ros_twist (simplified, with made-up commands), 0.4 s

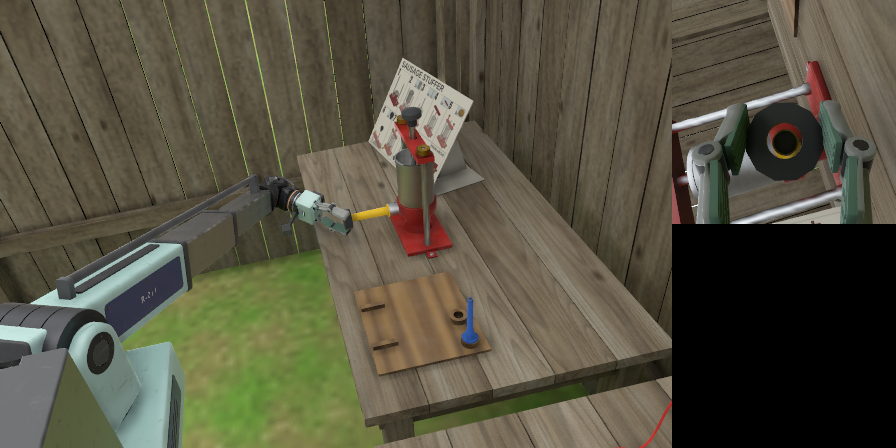R 657 -493 70, -67 -72 -18, 26 0 -97, 51. Base. Camera -569 -367 936, 82 -7 -57, -17 -98 -13

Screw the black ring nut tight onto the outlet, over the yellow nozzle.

twist: {linear: {x: 0.001, y: -0.024, z: 0.000}, angular: {x: 0.00, y: 0.00, z: 0.00}}
gripper: {position: 0.041}
cmd_vel: {linear: {x: 0.000, y: 0.000}, angular: {z: 0.000}}
